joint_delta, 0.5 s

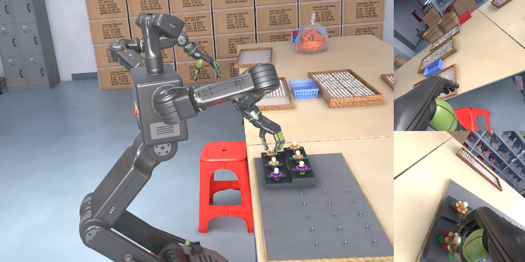R joints 107 20 -122 120 -119 84 -47, 432 -91 74, 0 -1 -100, 88 -47 0, 24, tips 15 27 124, 21 67 125, 4 67 125, -12 67 122, -27 69 109. L joints 60 121 -49 124 104 -57 11, 314 457 253, 0 0 -100, -100 0 0, 96, tips 15 12 123, 21 -106 124, 4 -106 125, -13 -107 122, -28 -104 102. Torso joints 346. Base. Camera -154 -1725 815, 17 92 -35, 97 -21 -9

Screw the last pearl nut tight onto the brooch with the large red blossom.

R500501501502502502504490t500506500i500496500m500495500r500494500l500495500 L500500501501500500501500 B500500500
